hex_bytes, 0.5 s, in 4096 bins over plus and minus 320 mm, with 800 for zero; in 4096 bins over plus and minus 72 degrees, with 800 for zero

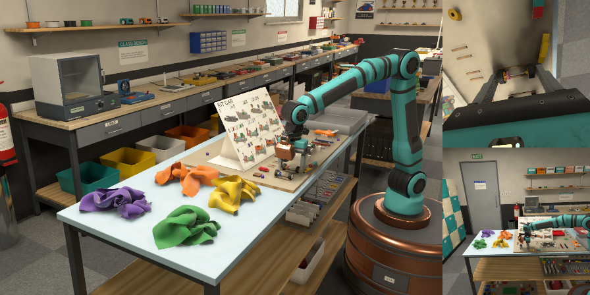R 279 586 1416, 0 100 0, 85 0 -53, 79. Base. Camera 618, 0 33 94, 100 0 0

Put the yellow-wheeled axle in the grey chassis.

7FE8027DB7FF8058007B3800800800
